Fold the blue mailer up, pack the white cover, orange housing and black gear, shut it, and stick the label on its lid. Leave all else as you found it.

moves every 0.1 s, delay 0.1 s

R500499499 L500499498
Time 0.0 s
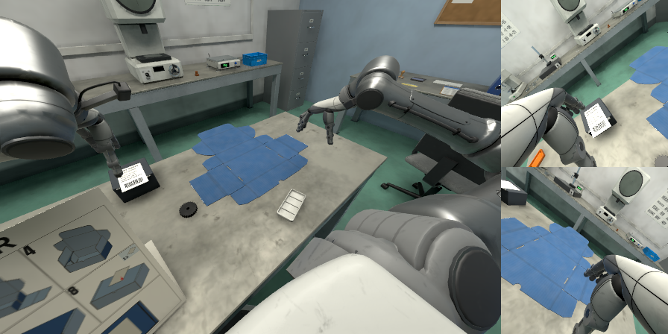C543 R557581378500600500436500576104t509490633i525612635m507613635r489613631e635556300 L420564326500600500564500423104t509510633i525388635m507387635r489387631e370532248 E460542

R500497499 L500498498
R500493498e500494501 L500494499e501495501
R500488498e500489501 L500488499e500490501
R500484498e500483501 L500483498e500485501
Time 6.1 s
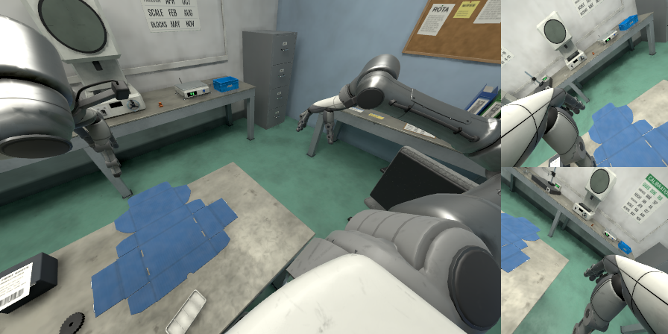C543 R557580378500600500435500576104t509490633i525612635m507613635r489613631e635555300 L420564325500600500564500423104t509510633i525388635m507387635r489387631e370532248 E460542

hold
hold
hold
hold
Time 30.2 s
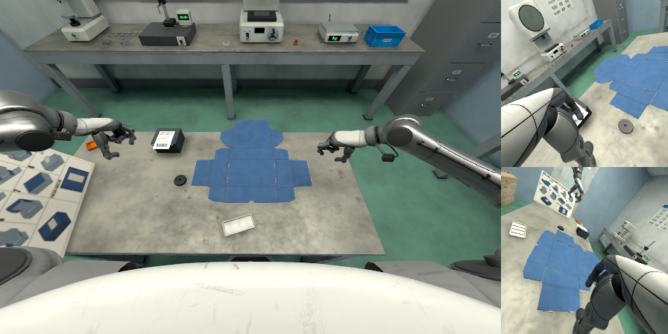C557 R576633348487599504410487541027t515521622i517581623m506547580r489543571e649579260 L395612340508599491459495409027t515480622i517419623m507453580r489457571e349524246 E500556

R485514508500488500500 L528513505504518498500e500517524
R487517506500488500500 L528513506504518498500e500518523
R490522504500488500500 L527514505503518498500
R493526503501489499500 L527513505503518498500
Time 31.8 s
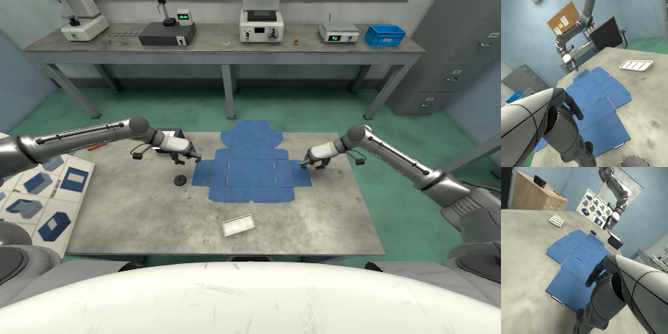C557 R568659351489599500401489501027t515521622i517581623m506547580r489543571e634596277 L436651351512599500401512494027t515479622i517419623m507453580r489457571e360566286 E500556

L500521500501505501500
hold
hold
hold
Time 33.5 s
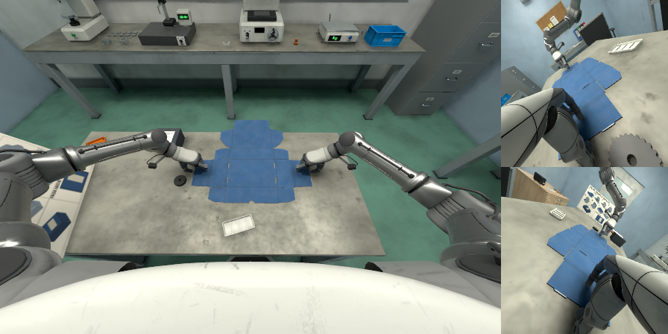C557 R566669352489599500401489501027t515521622i517581623m506547580r489543571e630601278 L438669353510599500401510500027t515479622i517419623m507453580r489457571e368580291 E500556

R489500500t500500501 L511501499
R492500500
R496500500 L504500500t501495501
R497499500t501507501 L503499500t501493501
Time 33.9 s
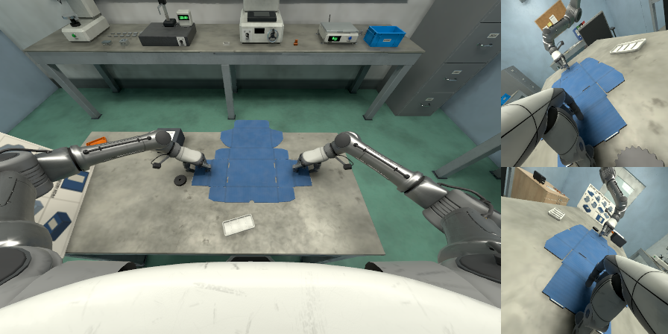C556 R562668353490599501401490501032t514516622i517581623m506547580r489543571e629602279 L441668353509600500400509500033t514485622i517419623m507453580r489457571e369580293 E500556

R498498500t501508500 L503497500t501492501
R498496499t502510500 L503496500t502490500
R498495499t502511499 L502495499t502489499
R498492499500499502500t502512498 L502492498501501497500t502488499
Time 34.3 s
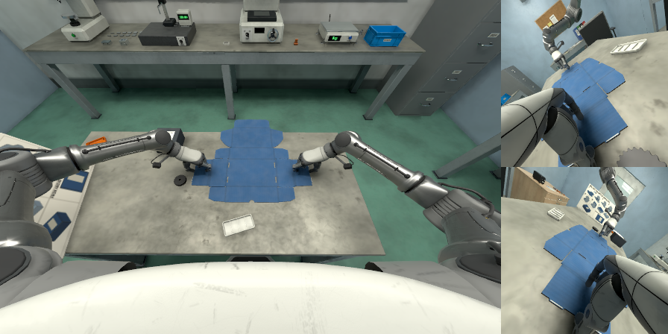C557 R562668353490600501401490501033t514515623i517581623m506547580r489543571e629602279 L442668353509600500400509500033t514485623i517419623m507453580r489457571e369580292 E500556

R498489498500499504500t502512498 L502489498501501495500t502487498
R497487498500500507500t503513498 L503487499500500493500t502486498e499500498
R496485498500500509500t503514497 L503485499500500491500t503485497e499501498
R496483499501499510500t503515497 L504483499500501490500
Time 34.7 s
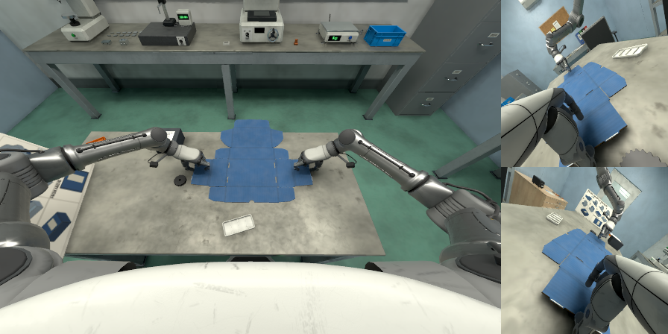C557 R562664352485599500401485501032t514516623i517581623m506547580r489543571e630601278 L442664353515599500401515500032t514485623i517419623m507453580r489457571e367579290 E500556

R494483499500499510500t503515497 L506482498500501490500t503484497
R491483499500500510500t503515497 L510482498499500491500t503484497
R488484498500500509500t503515498 L513484498499500492500
R485486498499499506500 L516486498500501493500t503486498
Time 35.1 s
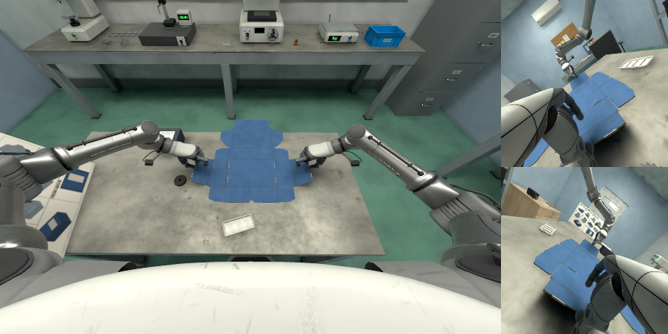C557 R561658353474596501404474501029t514518622i517581623m506547580r489543571e631601276 L443658353526597501403526500029t514481622i517419623m507453580r489457571e365579288 E500556

R483489498499499504500 L517489498500501495500
R483492498 L517492497
R486495497t501503501 L514494497t501496501
R498499497500500499500t500499502 L503499498499500502500t500501502
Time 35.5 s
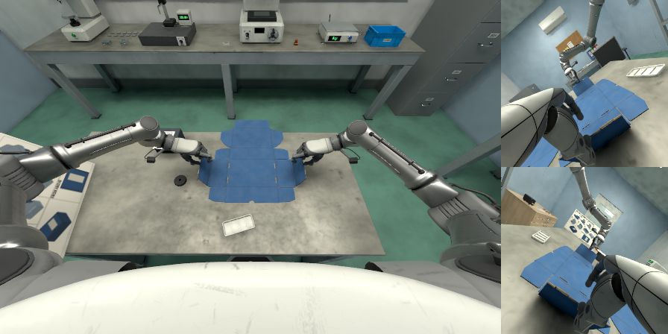C557 R554651353467594501406467500017t517531619i517581623m506547580r489543571e630601277 L449651353533594500406533501017t517469619i517419623m507453580r489457571e366579289 E500556

R511502499500500495500t499492502 L489502499500500505500t499508502
R521504499500500494500t498490502e507489501 L479504499500500506500t498510502e496490500
R524502499500500494500 L476503498500500506500t498509501
R518491499500500494500t499495500 L482491499500500506500
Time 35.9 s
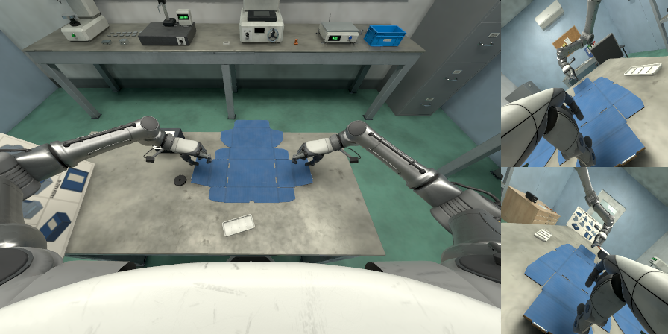C557 R558652352472596500404472500022t516526622i517581623m506547580r489543571e632599277 L446652353528596500404528500022t516474622i517419623m507453580r489457571e365577289 E500556

R510481499500500494500 L491481499500500505500
R503484499 L497484499501500503500
hold
R500499499
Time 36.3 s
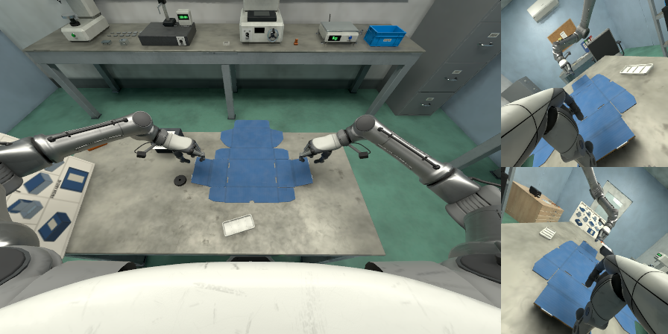C557 R563647352479598501402479500027t515521622i517581623m506547580r489543571e635593277 L441647353521598500402521500027t515479622i517419623m507453580r489457571e362571288 E500556

hold
L500499499
hold
R500499498
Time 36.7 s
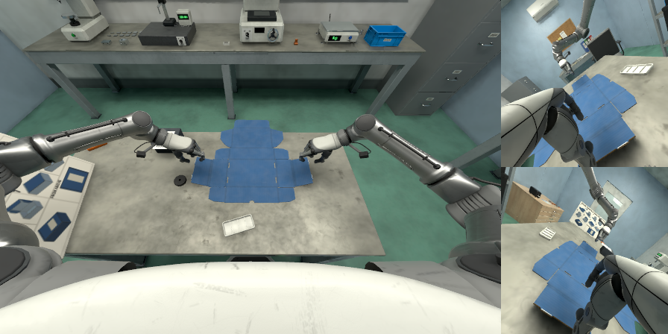C557 R563647352479598500402479500027t515521622i517581623m506547580r489543571e635593277 L441647353521598500402521501027t515479622i517419623m507453580r489457571e362571288 E500556

R500498498 L500499498
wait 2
L500499499
hold
R489500503500500497500t499497502i499503502 L506500508
